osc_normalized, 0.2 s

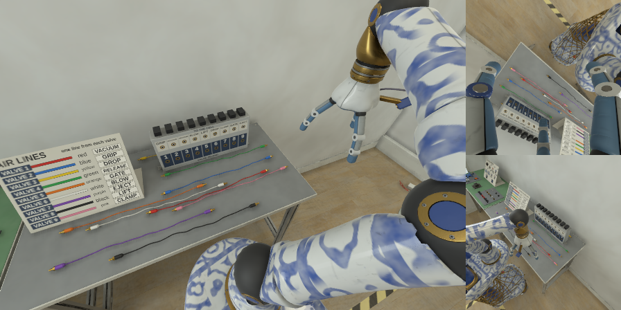R 171 -327 1284, 0 0 -100, 0 100 0, 142, tips 0 -82 147, 71 41 147, -71 41 147. Base. Head -34 46. Camera 8 106 1598, 58 -39 -72, -56 -83 0

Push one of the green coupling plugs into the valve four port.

[0.000, 0.000, 0.000, 0.000, 0.000, 0.000, -1.00, 0.000, 0.000, 0.000, 0.000, 0.000, 0.000, 0.000, 0.000, 0.000, -0.051, -0.239, -0.086, 0.000, 0.000]
